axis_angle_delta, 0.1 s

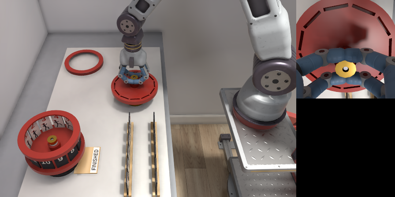R 708 -143 121, 0 0 -100, -99 12 0, 0, tips 19 -6 129, 18 4 129, -18 5 130, -18 -5 130. Base. Camera 677 619 807, -2 -70 -72, -100 3 0

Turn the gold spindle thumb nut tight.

position: 0.0 0.0 0.0; rotation: -0.19 0.12 0.97 0.2; thumb: 0.0 0.7 -0.5; index: 0.0 -1.3 -0.9; middle: 0.0 -1.4 -1.0; ring: 0.0 1.5 -1.0
base: 0.0 0.0 0.0
